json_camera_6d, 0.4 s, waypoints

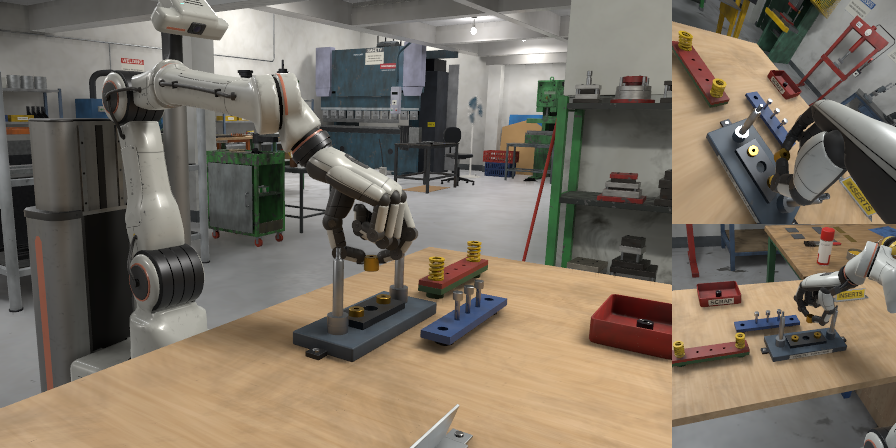R 57 65 924, 5 98 17, 98 -2 -18, 6, tips 24 46 155, 25 84 156, 9 63 89, -14 60 80, -31 60 72. Base. Camera 1202, 1 -98 -19
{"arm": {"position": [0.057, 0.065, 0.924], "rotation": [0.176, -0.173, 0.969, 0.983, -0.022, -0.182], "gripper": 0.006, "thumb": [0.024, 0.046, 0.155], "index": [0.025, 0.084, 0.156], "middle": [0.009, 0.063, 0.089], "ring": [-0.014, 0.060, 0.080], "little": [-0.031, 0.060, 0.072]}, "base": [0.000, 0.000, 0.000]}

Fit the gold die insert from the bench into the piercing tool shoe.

{"arm": {"position": [0.055, 0.114, 0.939], "rotation": [0.179, -0.182, 0.967, 0.983, -0.015, -0.185], "gripper": 0.000, "thumb": [0.028, 0.076, 0.139], "index": [0.032, 0.056, 0.139], "middle": [0.009, 0.063, 0.089], "ring": [-0.014, 0.060, 0.080], "little": [-0.030, 0.059, 0.073]}, "base": [0.000, 0.000, 0.000]}
